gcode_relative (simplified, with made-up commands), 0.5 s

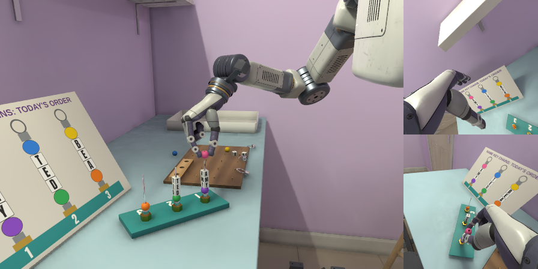R 422 -103 141, -18 30 -94, 87 50 -1, 6, tips 15 32 124, 16 59 125, 7 45 62, -10 43 56, -22 42 51. L 624 -19 495, 0 0 -100, -100 0 0, 96, tips 15 12 123, 21 -106 124, 4 -106 125, -13 -107 122, -28 -104 102. Camera 281 565 364, 21 -94 -26, -98 -21 -2

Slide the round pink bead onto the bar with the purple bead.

T1 G91 G1 X0.1 Y-0.1 Z-21.1 A0.0 B0.0 C0.0 S0.0
